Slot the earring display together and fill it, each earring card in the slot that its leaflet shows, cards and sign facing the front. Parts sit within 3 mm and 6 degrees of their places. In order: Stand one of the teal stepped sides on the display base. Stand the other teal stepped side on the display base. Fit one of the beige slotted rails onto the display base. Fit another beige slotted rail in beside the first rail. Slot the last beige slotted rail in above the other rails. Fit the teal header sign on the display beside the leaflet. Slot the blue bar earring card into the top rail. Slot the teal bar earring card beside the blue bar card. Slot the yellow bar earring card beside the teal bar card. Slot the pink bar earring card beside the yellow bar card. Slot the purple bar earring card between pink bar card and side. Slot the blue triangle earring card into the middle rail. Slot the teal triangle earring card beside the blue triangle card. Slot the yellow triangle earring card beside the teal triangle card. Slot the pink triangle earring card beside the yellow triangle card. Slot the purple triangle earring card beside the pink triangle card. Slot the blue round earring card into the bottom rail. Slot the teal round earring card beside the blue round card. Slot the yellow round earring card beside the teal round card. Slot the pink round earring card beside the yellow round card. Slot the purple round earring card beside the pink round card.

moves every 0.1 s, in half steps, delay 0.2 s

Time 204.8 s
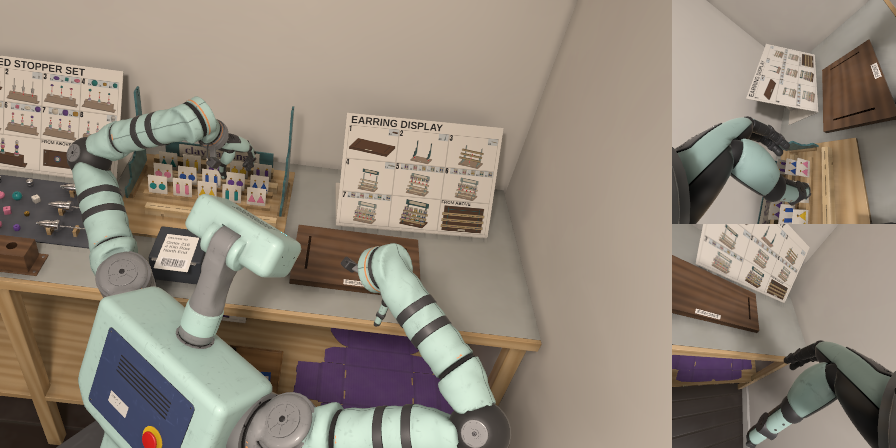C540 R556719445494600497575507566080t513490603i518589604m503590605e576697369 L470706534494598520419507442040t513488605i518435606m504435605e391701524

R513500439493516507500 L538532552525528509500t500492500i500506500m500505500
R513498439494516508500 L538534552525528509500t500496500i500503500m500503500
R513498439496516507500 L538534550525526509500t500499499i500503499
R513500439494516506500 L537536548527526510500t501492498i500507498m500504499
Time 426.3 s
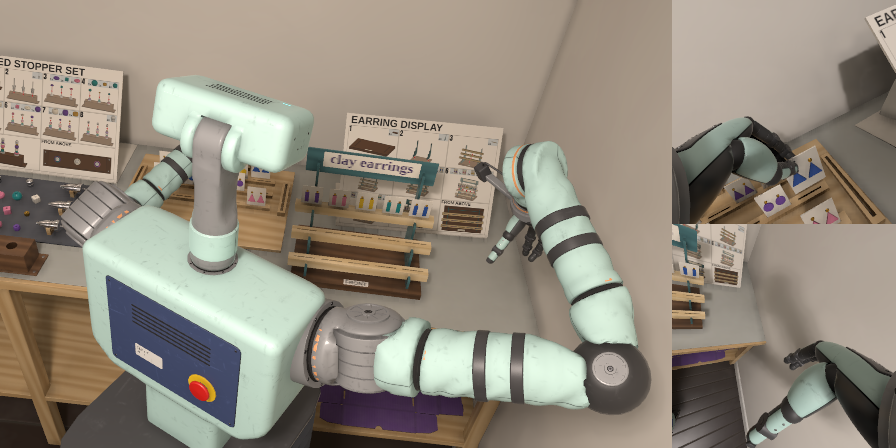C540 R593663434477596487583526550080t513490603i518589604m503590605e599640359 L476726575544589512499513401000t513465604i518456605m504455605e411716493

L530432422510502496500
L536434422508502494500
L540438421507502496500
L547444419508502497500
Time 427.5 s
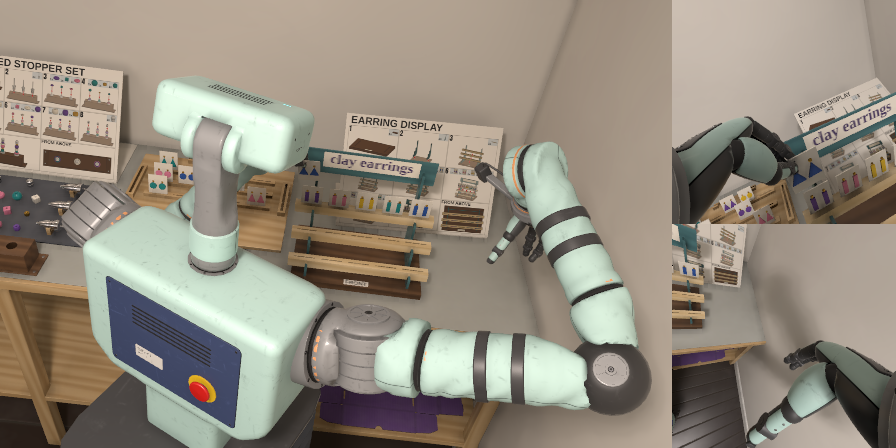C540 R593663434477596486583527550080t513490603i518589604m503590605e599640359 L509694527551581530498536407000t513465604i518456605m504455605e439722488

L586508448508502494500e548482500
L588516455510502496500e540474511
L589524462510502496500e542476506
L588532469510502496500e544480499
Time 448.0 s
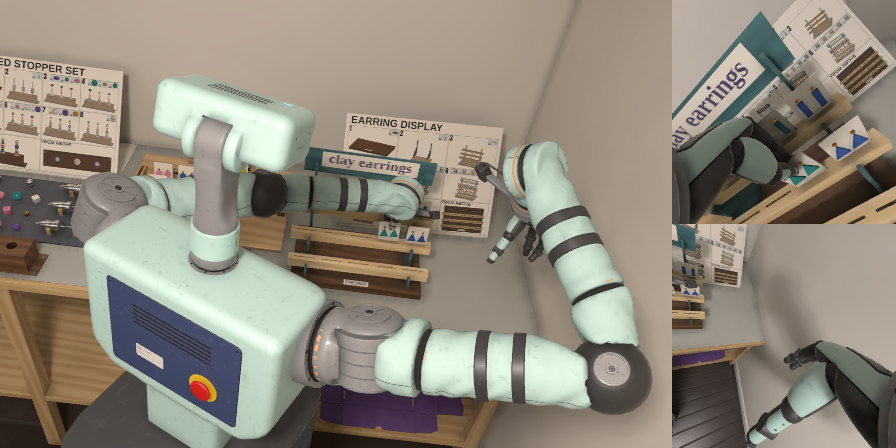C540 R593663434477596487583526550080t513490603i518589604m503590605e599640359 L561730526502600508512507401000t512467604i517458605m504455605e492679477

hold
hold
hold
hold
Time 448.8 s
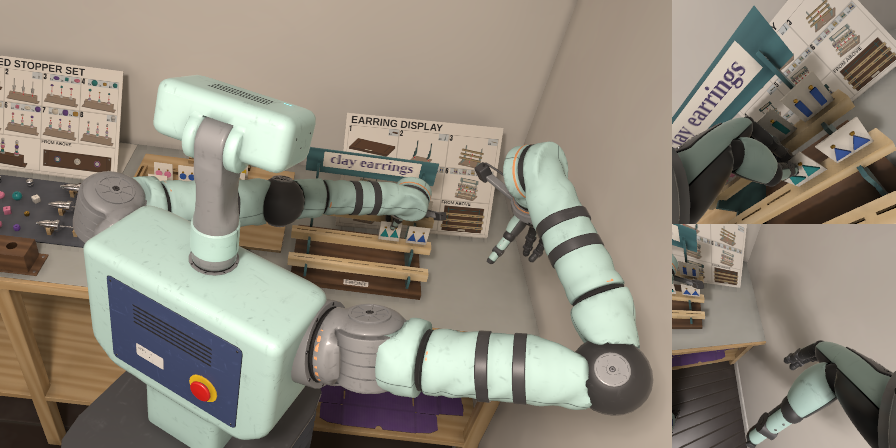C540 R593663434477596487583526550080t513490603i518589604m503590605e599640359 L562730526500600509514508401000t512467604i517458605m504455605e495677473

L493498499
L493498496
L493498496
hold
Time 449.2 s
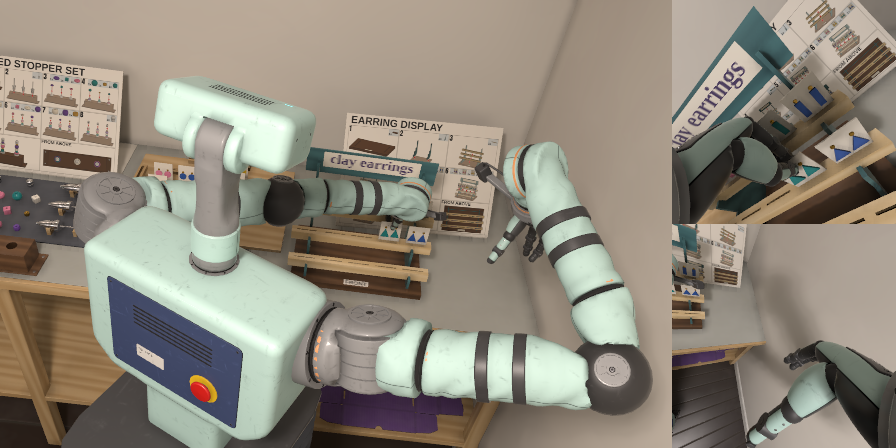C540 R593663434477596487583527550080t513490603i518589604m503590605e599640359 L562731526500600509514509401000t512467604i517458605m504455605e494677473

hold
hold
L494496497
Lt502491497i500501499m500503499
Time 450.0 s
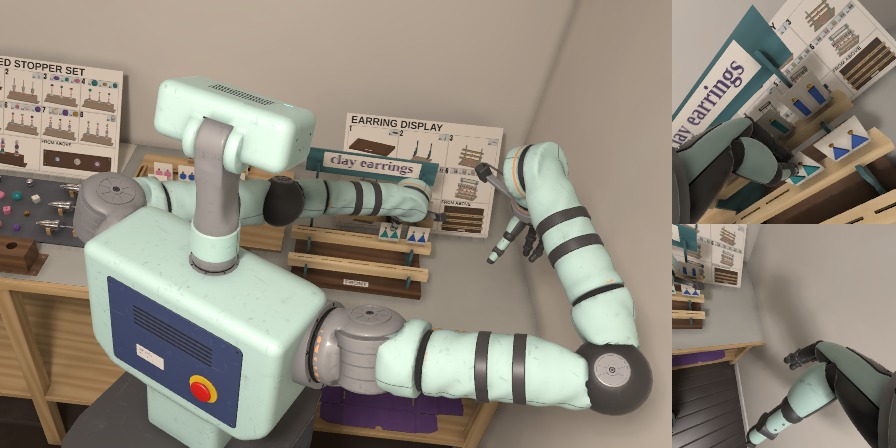C540 R593663434477596487583526550080t513490603i518589604m503590605e599640359 L562731526500600509514509401000t512468604i517458606m504455605e495677473

Lt500501500i500496501m500497500
Lt501505500i500491501m500494500
Lt501506500i500489500
Lt501503500i500492499
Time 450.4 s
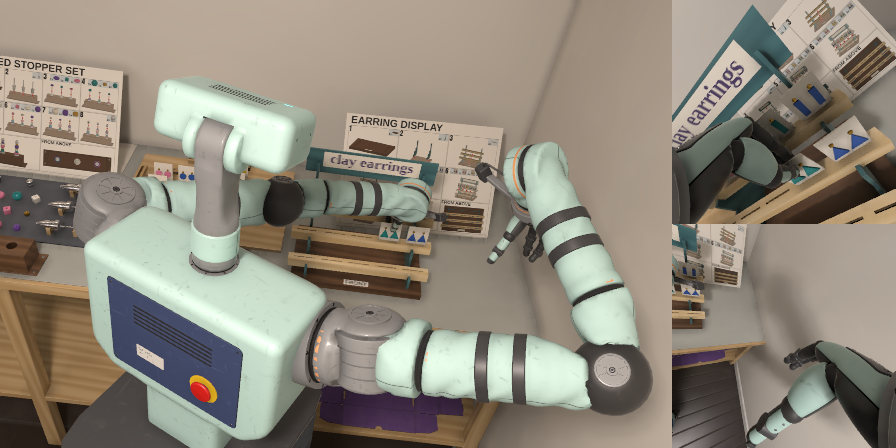C540 R593663434477596487583526550080t513490603i518589604m503590605e599640359 L562731526500600509514509401003t512470605i517456606m504452605e495677473

Lt500501500i500496499
Li501499500m500499500
hold
hold
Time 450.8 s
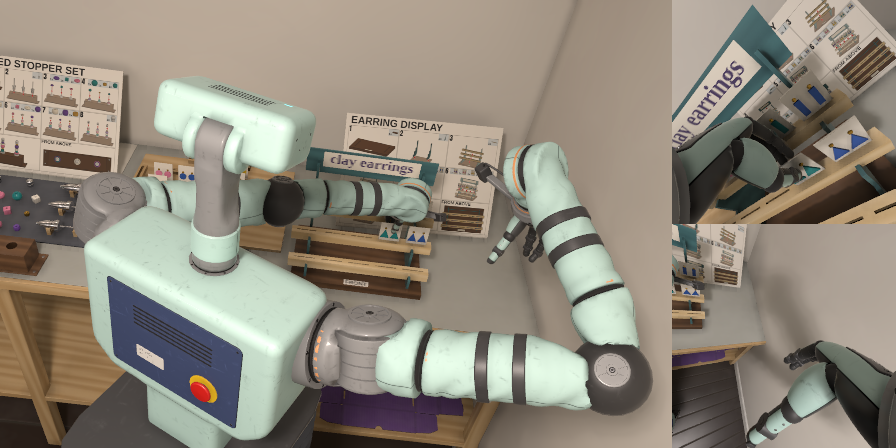C540 R593663434477596487583526550080t513490603i518589604m503590605e599640359 L562731526500600509514509401014t512474605i518447606m504447605e495677473

Li500501500
L494494497
L493486496500508500500
L493474496500518500500
L489464494500524500500e452502568
L480456486500526500500e448500566
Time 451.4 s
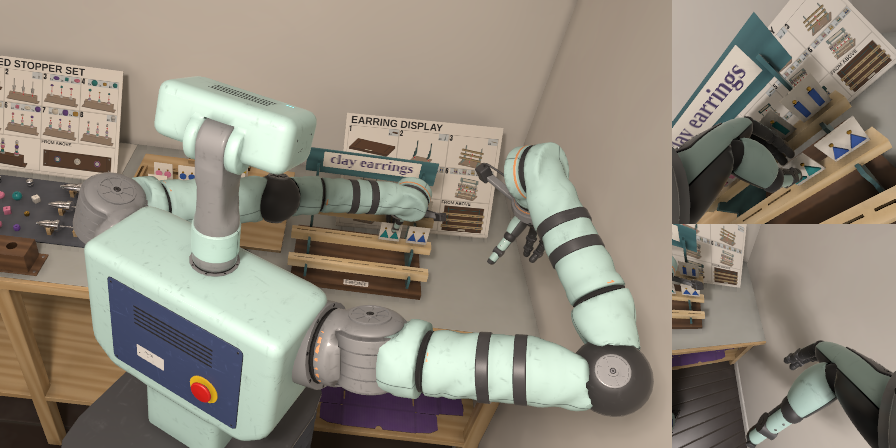C540 R593663434477596487583527550080t513490603i518589604m503590605e599640359 L562727525500600509505509401014t512474605i518448606m504447605e490679481

L456456467500518497500e433514569
L429458455499506496500
L407468466499502493500
L395480486497500492500
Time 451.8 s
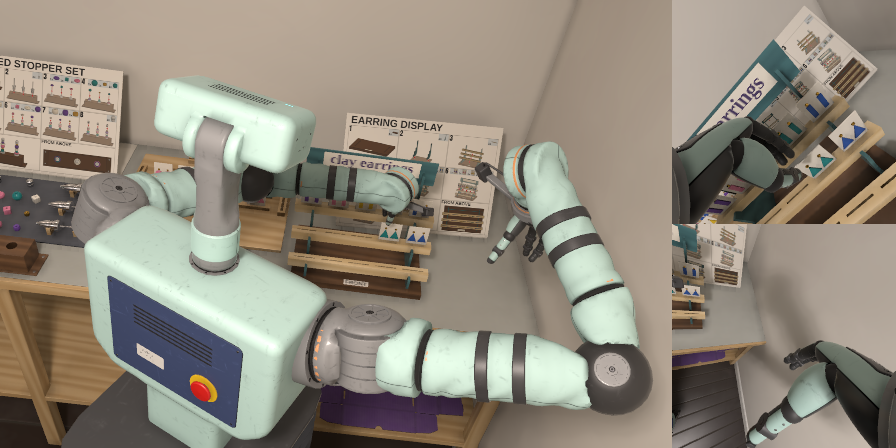C540 R593663434477596487582527550080t513490603i518589604m503590605e599640359 L553719519503599510494510401014t512474605i518448606m504447605e475682496

L391492501497498492500
L391500513499498493500
L391504521499500493500
L394508527497500492500
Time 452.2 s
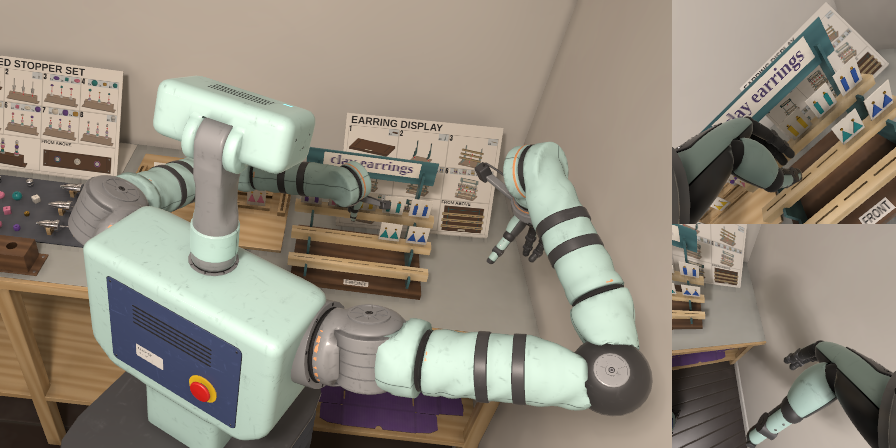C540 R593663434477596487582527550080t513490603i518589604m503590605e599640359 L530717519511599509495510401014t512474605i518448606m504447605e452689506

L395510531497498492500e385506515
L397512532500498492500
L398516537500500492500
L401518542499500490500
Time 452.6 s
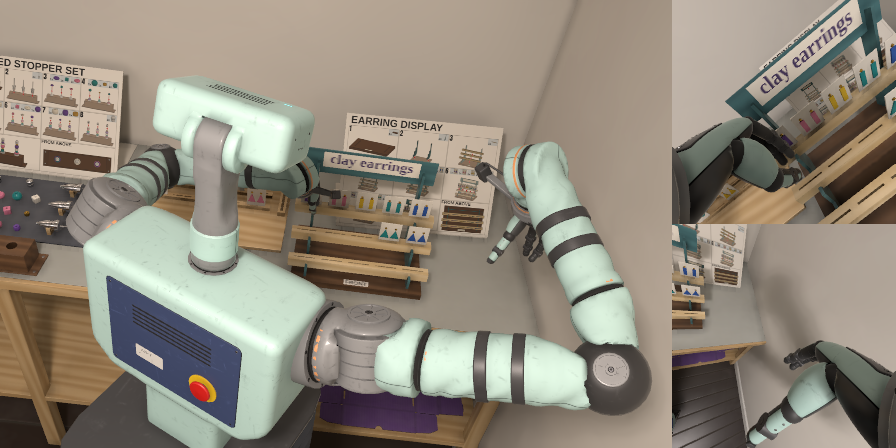C540 R593663434477596487582527550080t513490603i518589604m503590605e599640359 L505720526520598509496510401014t512474605i518448606m504447605e425692510

L404518545499500490500
L405518546499500490500
L407520548499498490500
L409522551500498492500
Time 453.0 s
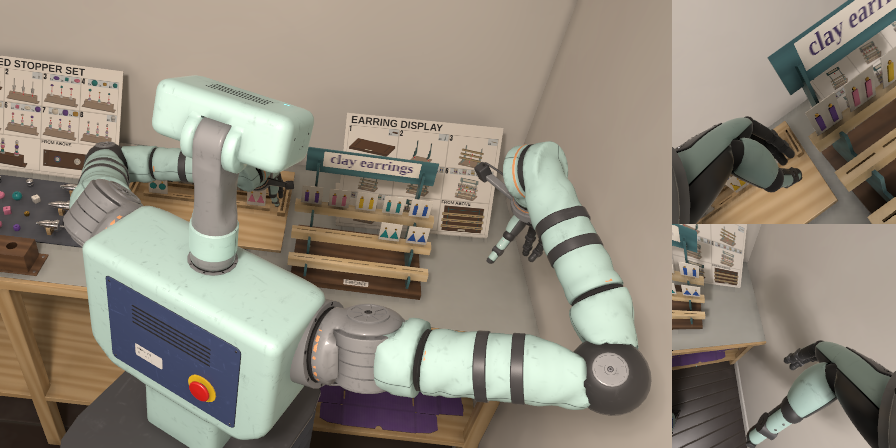C540 R593663434477596487583527550080t513490603i518589604m503590605e599640359 L487725535526596508496509401014t512474605i518448606m504447605e399690505

L412524554501500490500e421466463
L415526556500500489500
L418528559500500489500
L421530562500500489500
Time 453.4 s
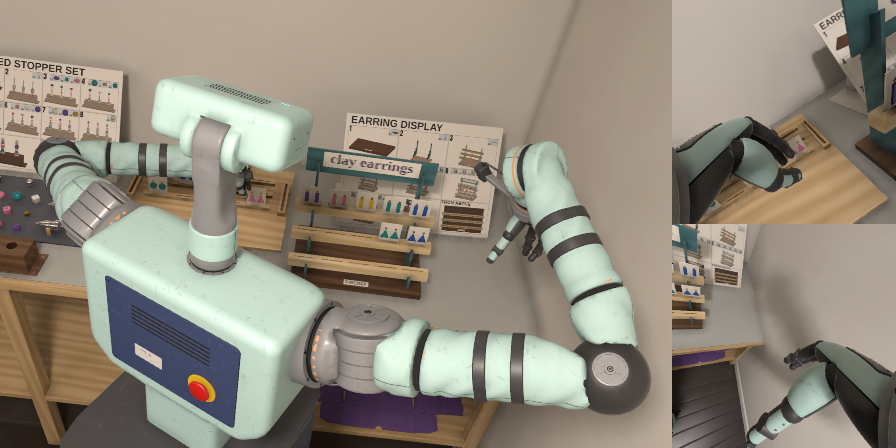C540 R593663434477596487583526550080t513490603i518589604m503590605e599640359 L468730547533594508497509400014t512474605i518448606m504447605e382683496

L426530565500500489500
L431532569499500490500
L439534572500500492500
L450536572501498493500
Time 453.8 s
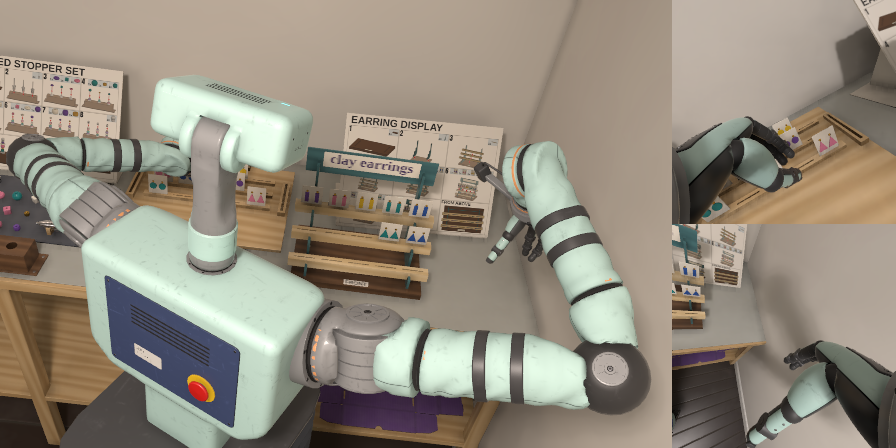C540 R593663434477596487583526550080t513490603i518589604m503590605e599640359 L450739564541591507497508400014t512474605i518448606m504447605e376681492

L466530562
L482520547
L493508524
hold
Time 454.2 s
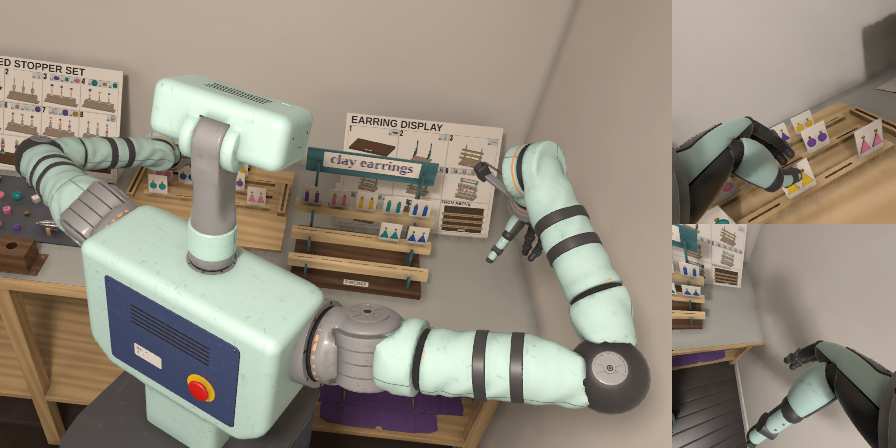C540 R593663434477596487583526550080t513490603i518589604m503590605e599640359 L443745576543590507498509400014t512474605i518448606m504447605e379683495

hold
hold
hold
L501498499
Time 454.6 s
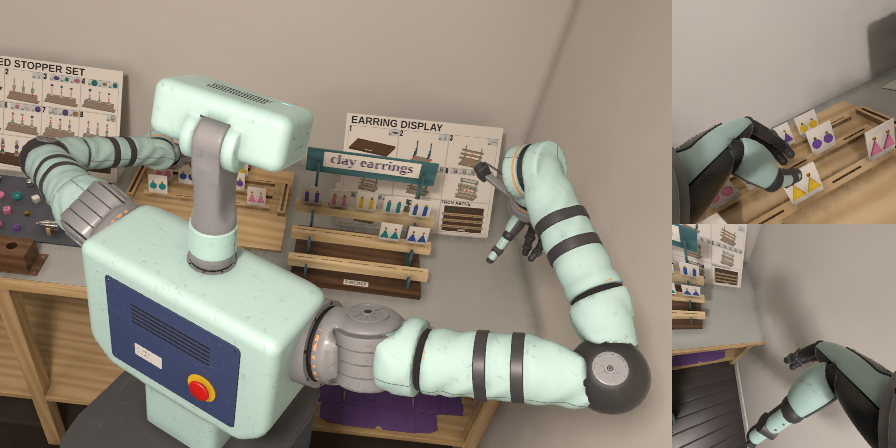C540 R593663434477596487583526550080t513490603i518589604m503590605e599640359 L443745576543590508498509400014t512474605i518448606m504447605e380683495

L501504499
L503516500
L503524500501500501500
L501526496
L500518494
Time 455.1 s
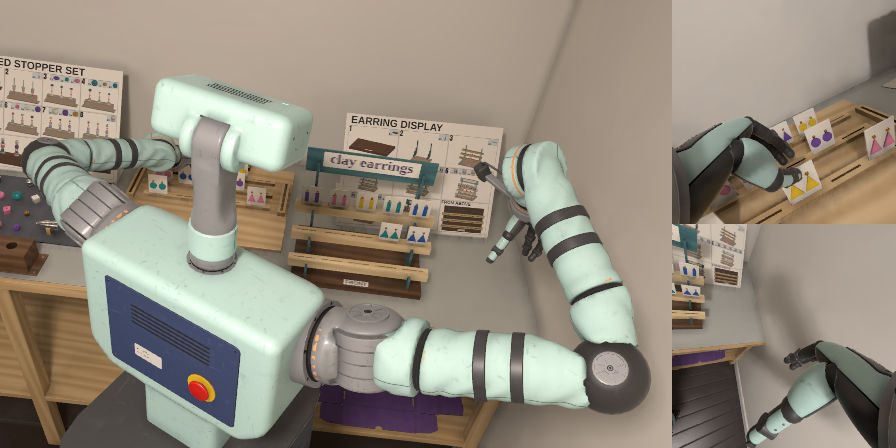C540 R593663434477596487583526550080t513490603i518589604m503590605e599640359 L443748577543590508498509400014t512474605i518448606m504447605e381686495

hold
hold
hold
hold
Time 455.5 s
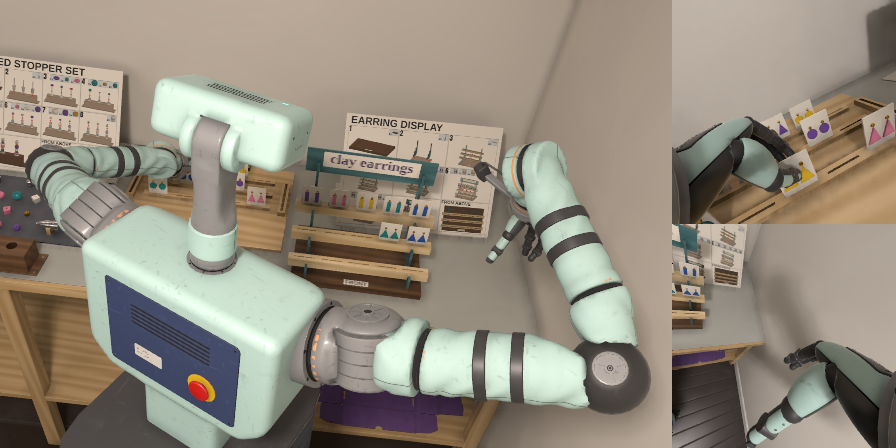C540 R593663434477596487583526550080t513490603i518589604m503590605e599640359 L443752576543590508498510400014t512474605i518448606m504447605e382688495

hold
L501496499
hold
L500496497
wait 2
Lt500497500i500504500m500503500
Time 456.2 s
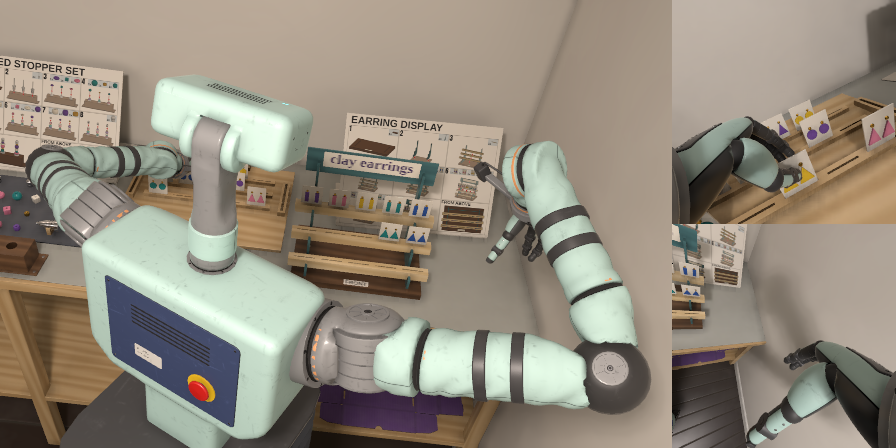C540 R593663434477596487583526550080t513490603i518589604m503590605e599640359 L444752576543590508498510400013t512474605i518448606m504447605e382688495

Lt500495500i500506500m500505500
Lt500495500i500506500m500505500
Lt500495500i500507500m500505500
Lt500495500i500506500m500505500
Lt500495500m500505500
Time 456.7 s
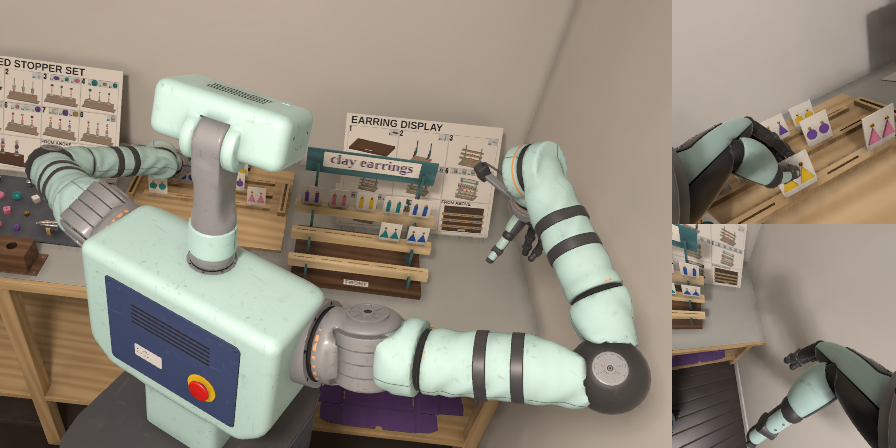C540 R593663434477596487583526550080t513490603i518589604m503590605e599640359 L444752576543590508498510400002t513469605i518454606m504453605e382688495

Lt500497499i500504499m500500499
Lt501493497i499506498m500500499
Lt501490495i499509496m500502498
Lt501489496
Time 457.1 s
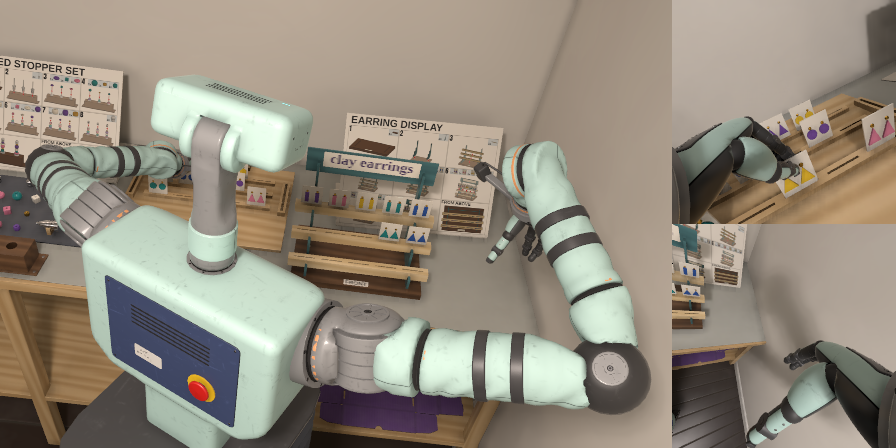C540 R593663434477596487583526550080t513490603i518589604m503590605e599640359 L444752576543590508498510400000t513467605i518456606m504455605e382688495

L500494497t501489496i499509497
L500486497
L500476497
L500464497
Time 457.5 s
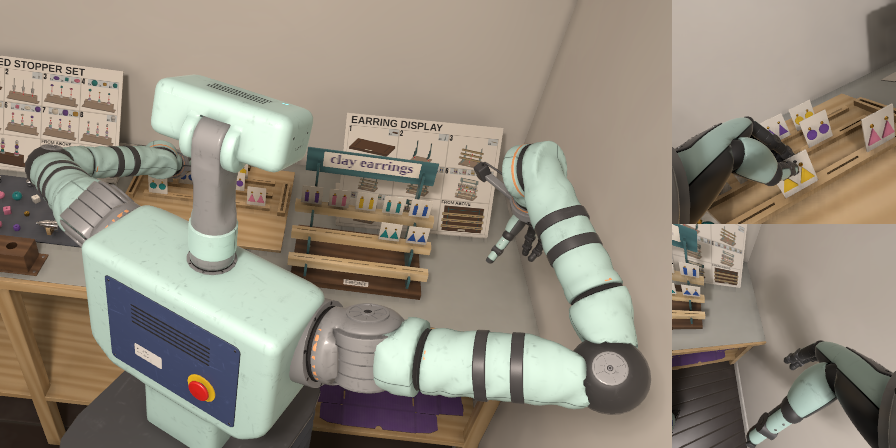C540 R593663434477596487583526550080t513490603i518589604m503590605e599640359 L444750576543590508498510400000t513466604i518457606m504456604e382687495

L500456497e492470503
L500458497e493470504
L499464499e494476503
L500478497
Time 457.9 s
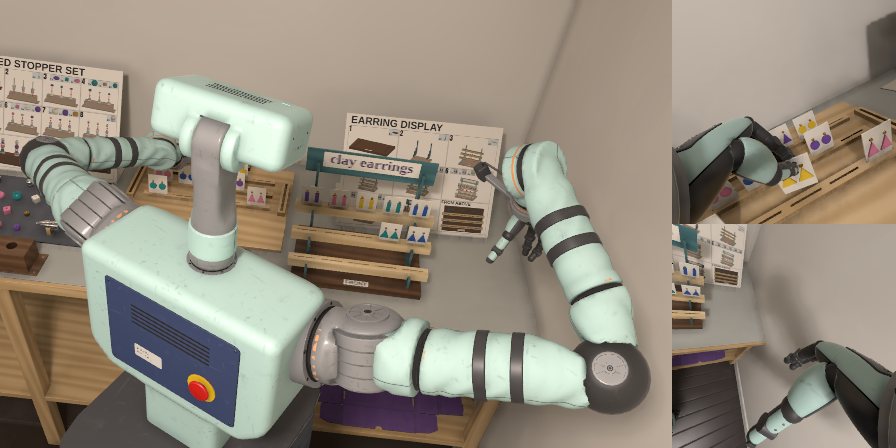C540 R593663434477596487583526550080t513490603i518589604m503590605e599640359 L444743576543590508498510401000t512467604i518458606m504455605e380682495

hold
hold
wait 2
L506486477t502489496i499507497m500504498
L514474455501500499500
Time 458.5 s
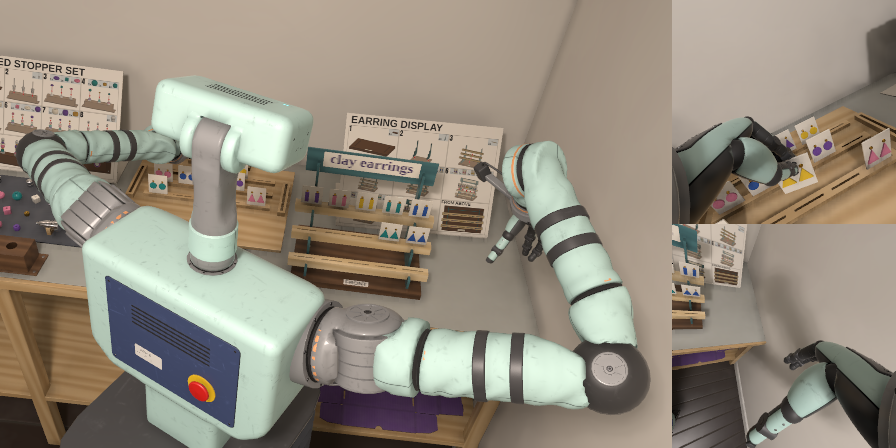C540 R593663434477596487583526550080t513490603i518589604m503590605e599640359 L444741576543590508498510400000t512467604i518458606m504455605e379680495

L527466434506498497500
L541462419508498494500
L555460420510498493500
L565464424511498494500
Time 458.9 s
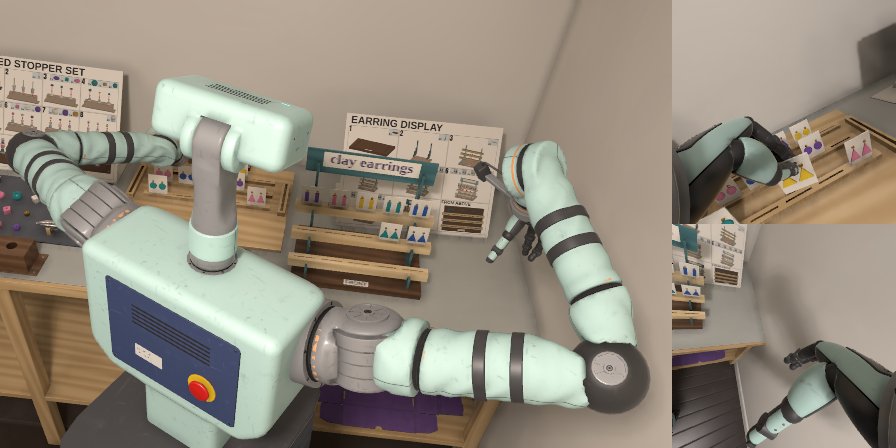C540 R593663434477596486583526550080t513490603i518589604m503590605e599640359 L448735565544589511499513401000t512466604i518458605m503455605e373679490

L571468429511498494500
L575470434510498493500
L578472437510498493500e537552514
L581474439511498494500e551560517
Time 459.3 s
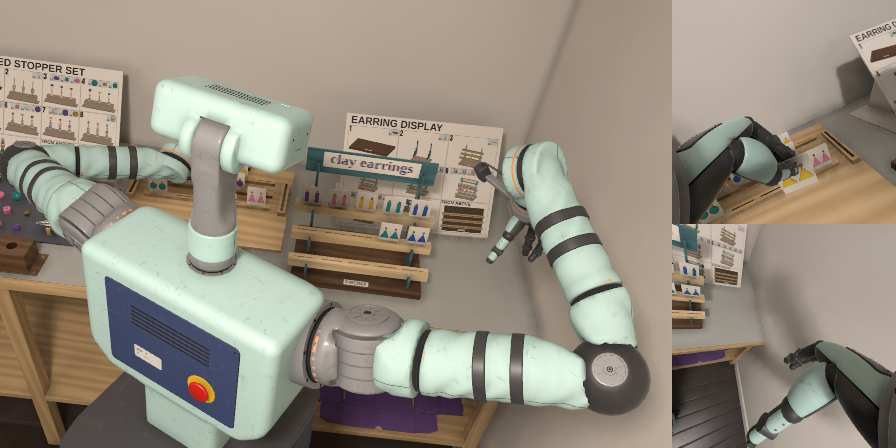C540 R593663434477596487583526550080t513490603i518589604m503590605e599640359 L463728549547586520502521402000t512466604i518458605m503455605e375688490

L585476441511498494500e565570517
L588478444511498494500e579574514
L589482448511498494500e590572511
L591484452510498493500e598566507
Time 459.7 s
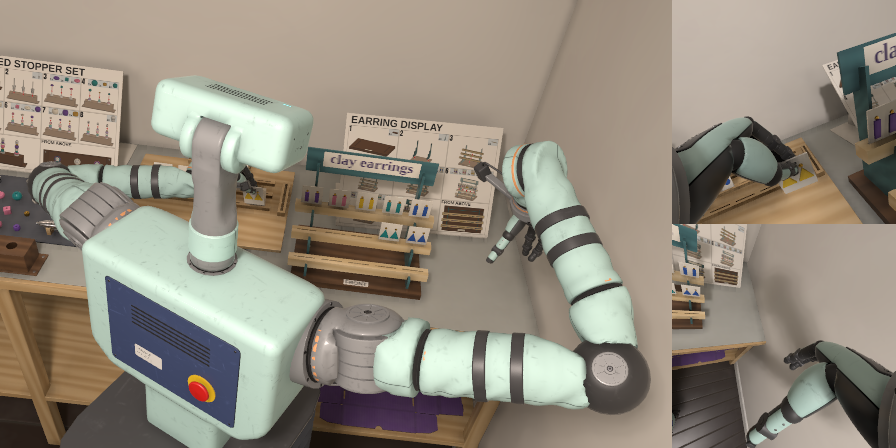C540 R593663434477596487583526550080t513490603i518589604m503590605e599640359 L482723537551582528505529404000t512466604i518458605m503455605e389702493

L591486455510498493500e602560500
L592488456513498493500e605550495
L595492459513498493500e606538490
L595496462511498494500e605528489
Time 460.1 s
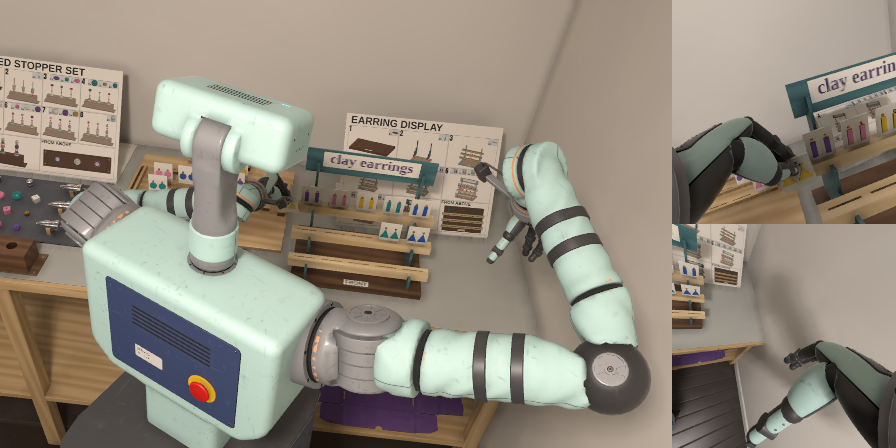C540 R593663434477596486583526550080t513490603i518589604m503590605e599640359 L505719526554576536509538408000t512466604i518458605m503455605e412716494

L596502466511496494500e600518487
L595508470511498494500e596508486
L592516479510498493500e585500486
L585526489507498493500e576494486
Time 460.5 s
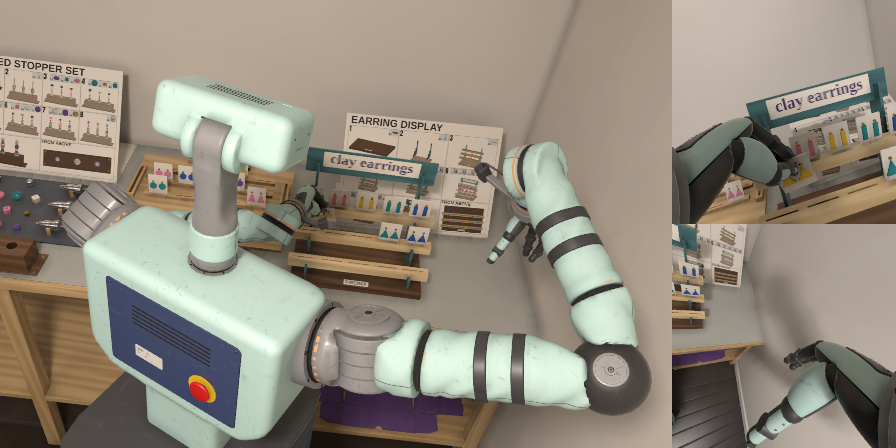C540 R593663434477596487583526550080t513490603i518589604m503590605e599640359 L525720520555571543513544411000t512466604i518458605m503455605e435720491

L561530499503500497500
L534528506t503489496m500504498
L513516507
hold
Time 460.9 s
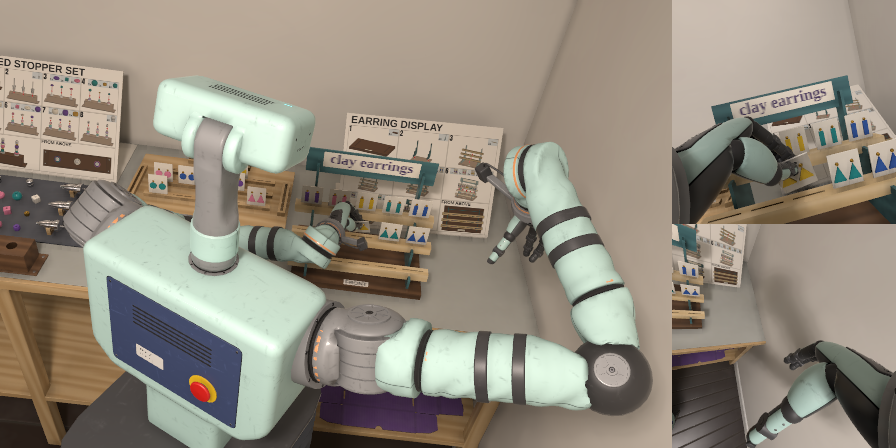C540 R593663434477596487583526550080t513490603i518589604m503590605e599640359 L542726518557567547515548414000t512466604i518458605m503455605e447719488

hold
hold
hold
hold
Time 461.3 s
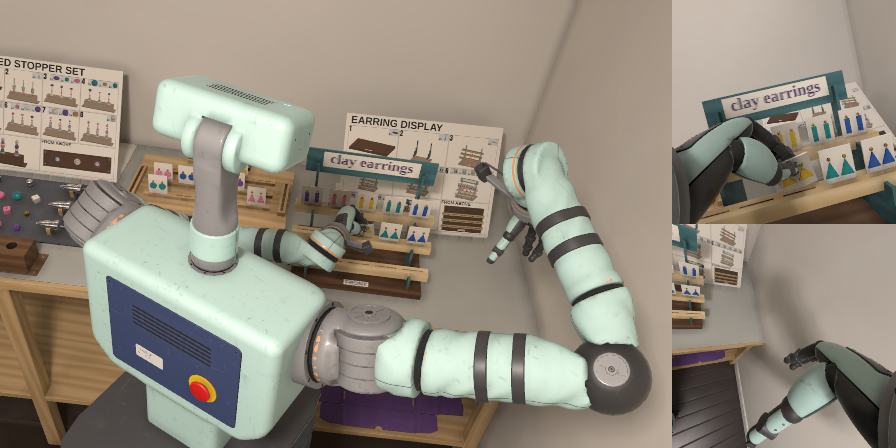C540 R593663434477596487583526550080t513490603i518589604m503590605e599640359 L543727519557567547515548413000t512467604i518458605m503456604e448719488

L496498501
L494498500
hold
hold
L497498500
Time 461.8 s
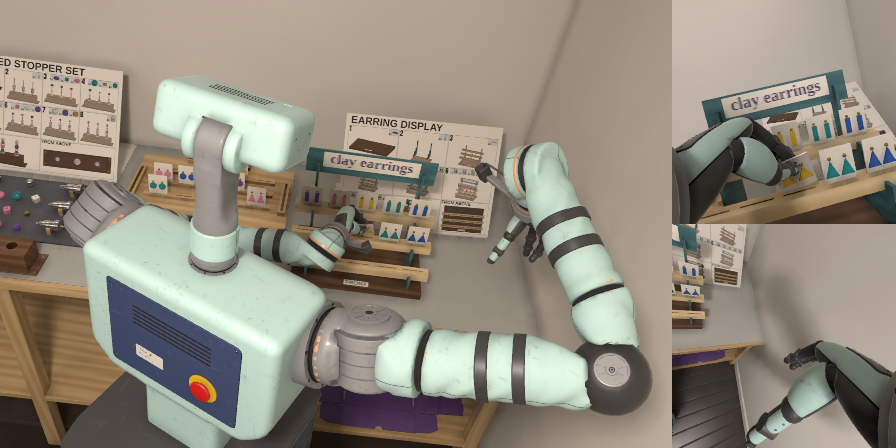C540 R593663434477596487583526550080t513490603i518589604m503590605e599640359 L542727519557567547515548413000t512467604i518458605m503456604e447719488

hold
L497498500501502501500
L499502501501506504500
L497502503501506504500
L496500501500504503500
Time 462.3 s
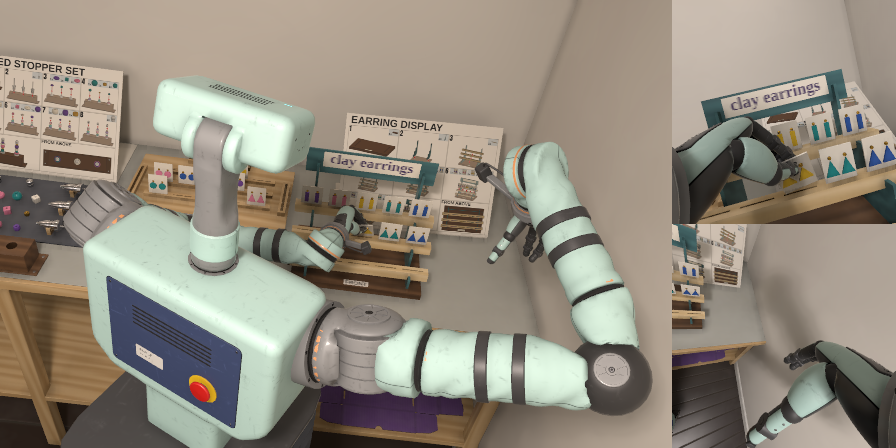C540 R593663434477596487583526550080t513490603i518589604m503590605e599640359 L543728519557568546511549413000t512467604i518458605m503456604e447718489

L499500501500504503500
L499502501
L497502503
L497502503
